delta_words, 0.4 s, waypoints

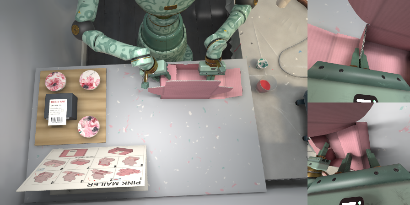R 30 1009 378, 43 90 -5, -90 43 -1, 45. L 246 1060 352, 1 78 -62, -100 0 -1, 2. Base. Camera 1086, -1 97 25, 100 1 0

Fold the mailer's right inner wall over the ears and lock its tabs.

R right 4 down 32 near 12 tipnear 20 cw 6 tipleft 23 close 1 L down 8 near 1 tipnear 1 close 2 B500500500
